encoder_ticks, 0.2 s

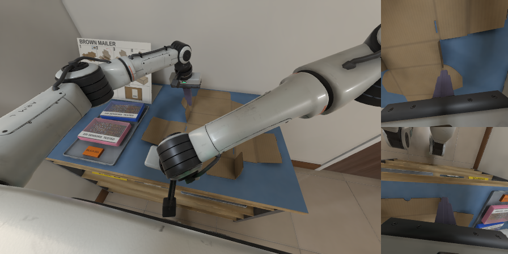R joints 105 -5 -109 117 -108 61 -50, 302 118 50, 25 25 -93, -2 97 26, 0. L joints 85 15 -87 50 83 -78 36, 657 129 52, 17 -8 -98, -2 100 -9, 0. Torso joints 315. Base. Head 12 50. Camera 145 16 480, 63 13 -77, 21 -98 0
3248,1996,810,3384,821,2744,1476,0,3017,2223,1062,2615,2997,1166,2458,0,315,0,0,2048,2185,2618

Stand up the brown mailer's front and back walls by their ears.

3248,1998,809,3383,822,2743,1474,0,3017,2223,1062,2615,2997,1166,2458,0,315,0,0,2048,2185,2617
